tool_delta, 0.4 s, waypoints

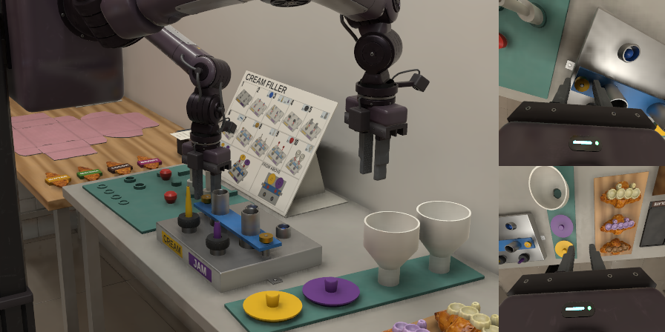R 210 468 1320, 0 100 0, 51 0 -86, 28. L -100 674 1722, -1 100 0, 75 1 -66, 42. Base. Camera 1613, 0 33 94, 100 1 0

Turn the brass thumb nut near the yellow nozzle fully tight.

R500500500500500500500 L501499500500500500458 B500500500
